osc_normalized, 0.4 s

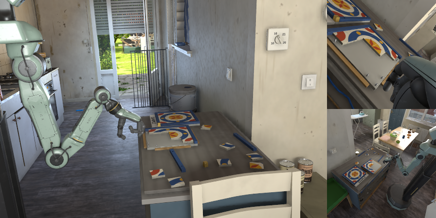R 480 0 98, 0 0 -100, 100 0 0, 37, tips 20 18 138, 20 95 138, 8 53 89, -14 48 79. Base. Camera 197 -1328 617, 31 91 -27, 94 -33 -5

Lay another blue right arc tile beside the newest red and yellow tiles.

[-0.002, -0.004, 0.000, 0.000, 0.000, 0.000, 0.36, 0.000, 0.000, 0.000, 0.000, 0.000, 0.000, 0.000, 0.000, 0.000, 0.000, 0.000, 0.000, 0.496, -0.048, -0.323]
